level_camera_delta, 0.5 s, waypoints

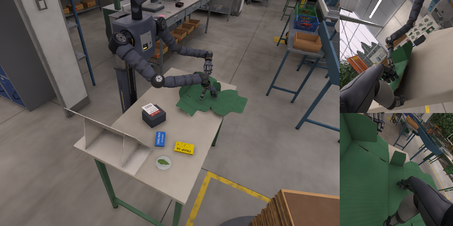R 320 889 1165, -7 100 -4, 84 8 54, 96, tips 15 -10 123, 21 104 125, 4 104 125, -13 105 122, -28 103 103. L 350 887 1486, -9 82 -57, 13 57 81, 50, tips 15 -15 124, 21 -79 126, 4 -80 125, -12 -80 122, -28 -82 109. Base. Camera 1721, 3 68 74, 100 -4 0

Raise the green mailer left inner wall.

R462476528492494511499t500500500i500499500m500501500r500500500l500500500 L493499487500500500501t500500500i500500500m500499500r500500500l500499500 B500500500
